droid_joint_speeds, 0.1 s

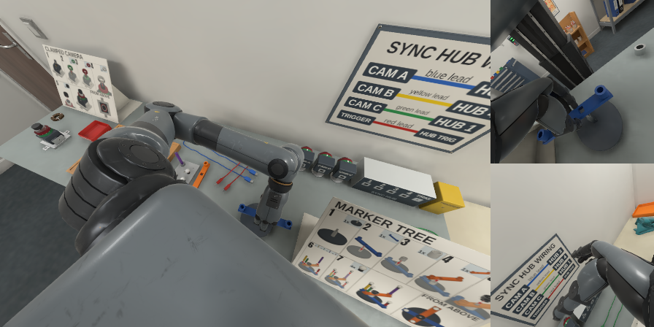R joints 6 68 38 127 -108 78 -83, 494 -276 501, 59 67 -45, 70 -70 -12, 96, tips 17 -13 122, 29 106 123, 6 107 125, -18 107 121. L joints 38 56 -61 138 95 -88 -80, 254 83 98, 0 0 -100, 96 29 0, 19, tips 17 -28 124, 25 -64 125, 6 -64 125, -14 -42 56. Torso joints 745. Base. Head 37 57. Camera 105 42 636, 43 33 -84, 61 -79 0

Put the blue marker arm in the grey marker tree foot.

[-0.01, -0.01, 0.01, 0.00, 0.00, 0.00, 0.00, 0.00, 0.000, 0.000, 0.000, 0.000, 0.000, 0.000, 0.000, 0.000, 0.000, 0.000, 0.000, 0.000, 0.00, -0.06, -0.02, -0.11, 0.06, -0.03, -0.15, 0.96, 0.000, 0.000, 0.000, 0.000, 0.000, 0.000, 0.000, 0.000, 0.000, 0.000, 0.000, 0.000, 0.000, 0.000, 0.000, 0.00, 0.00, 0.00]
